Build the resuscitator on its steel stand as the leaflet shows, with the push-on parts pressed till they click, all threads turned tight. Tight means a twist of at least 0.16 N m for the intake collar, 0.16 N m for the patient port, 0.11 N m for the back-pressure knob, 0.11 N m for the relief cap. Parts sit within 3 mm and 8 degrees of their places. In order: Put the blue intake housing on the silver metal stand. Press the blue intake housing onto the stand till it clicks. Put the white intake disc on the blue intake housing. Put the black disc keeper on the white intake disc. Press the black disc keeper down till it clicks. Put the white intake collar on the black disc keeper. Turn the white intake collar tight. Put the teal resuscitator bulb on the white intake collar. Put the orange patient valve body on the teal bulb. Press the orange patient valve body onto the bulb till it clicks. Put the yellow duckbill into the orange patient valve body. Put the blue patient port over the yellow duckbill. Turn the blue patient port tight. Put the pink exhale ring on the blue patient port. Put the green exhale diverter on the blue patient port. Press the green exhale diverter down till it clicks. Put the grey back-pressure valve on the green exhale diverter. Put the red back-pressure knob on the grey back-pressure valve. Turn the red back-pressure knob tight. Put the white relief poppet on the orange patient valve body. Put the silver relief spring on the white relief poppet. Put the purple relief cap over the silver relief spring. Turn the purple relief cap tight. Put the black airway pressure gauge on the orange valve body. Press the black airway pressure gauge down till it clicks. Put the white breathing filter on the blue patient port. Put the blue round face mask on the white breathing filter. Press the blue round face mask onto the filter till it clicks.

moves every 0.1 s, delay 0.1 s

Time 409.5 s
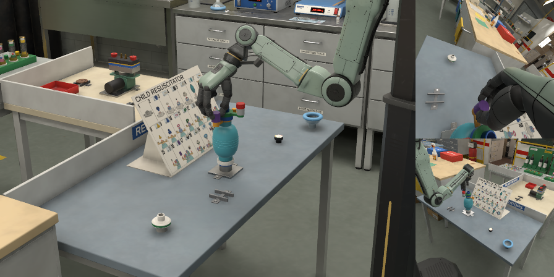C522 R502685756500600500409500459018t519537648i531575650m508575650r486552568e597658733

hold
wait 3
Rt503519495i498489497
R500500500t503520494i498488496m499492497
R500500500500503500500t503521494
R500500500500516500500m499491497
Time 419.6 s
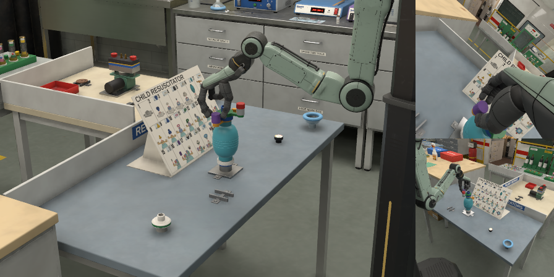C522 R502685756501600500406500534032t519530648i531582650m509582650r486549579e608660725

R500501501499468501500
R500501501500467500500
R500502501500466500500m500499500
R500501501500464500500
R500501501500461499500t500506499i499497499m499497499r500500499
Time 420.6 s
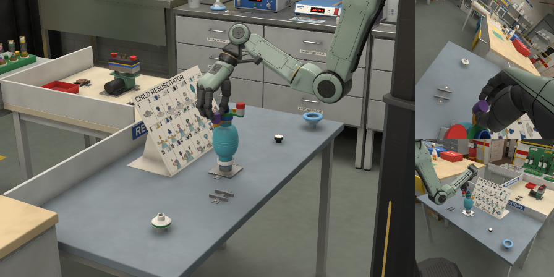C522 R502686756500600500422500438027t519534648i531580650m508580650r486549579e592657737

R500500500t502518496i499491498m500491497
Rt502518495i499491498m499491497r500500496
Rt501516495r500500497
R500499500500508500500t501516495i499490497m499491497r500500497
R500500499500525500500r500501497
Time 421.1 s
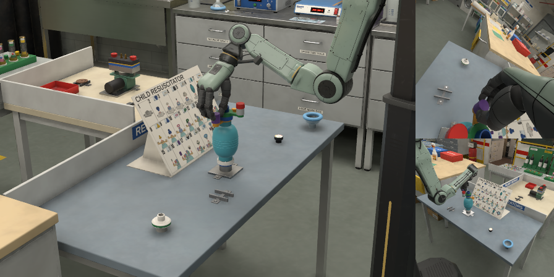C522 R502686756500600500420500439018t520539648i531577649m507576649r486549574e592657737

R501500498500536500500m500493498r500501497
R501499499501537500500i498491498r500501497
R500500499501536500500
R499500499500534500500r500501497
R500500499500532500500
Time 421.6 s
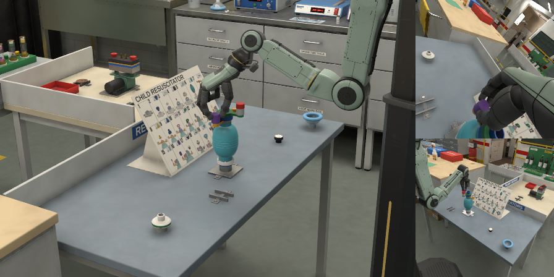C522 R502686756500600500400500500018t519538648i531577650m507575649r486550570e604659728

R500500499501531500500
R500500499501531500500t502517495r500501499
R499500499500531500500
R499500500500531500500
R499500500500532500500
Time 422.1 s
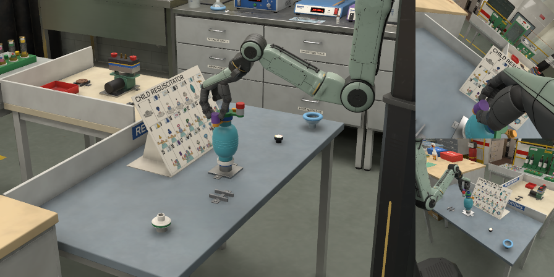C522 R502686756500600500417500556018t519538648i531576650m507575649r486552568e609660725

R499500499500534499500
R499500499500535499500
R499500500500538499500
R499500500500537499500
R499500500500524499500
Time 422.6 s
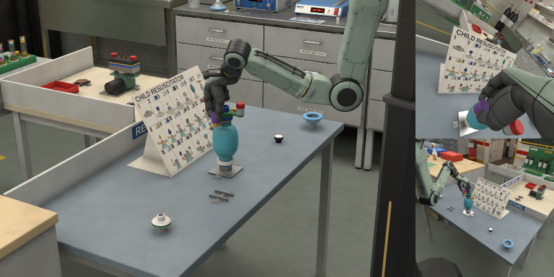C522 R502686755499600500471500596018t519538648i531576650m507575649r486552568e598659724

R499500500
hold
hold
Rt501509498i499495499m500497499
Rt499500500i500499500m500499500
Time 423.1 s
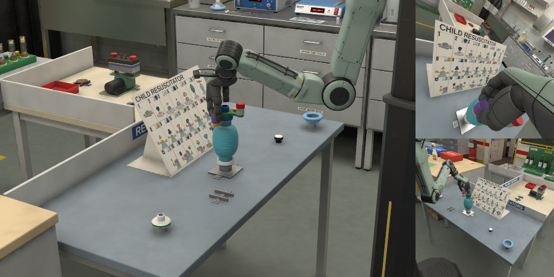C522 R502686755499600500484500599018t519538648i530576650m507575649r486552568e592658724

Rt500499500i500501500m500501500
hold
Rt500500499i500501500m500502500
Ri500502500m500502500
Rt500499500i500503500m500503500
hold
R500500500500491500500t501497500i500503500m500503500
R501499500500474500500i500501500
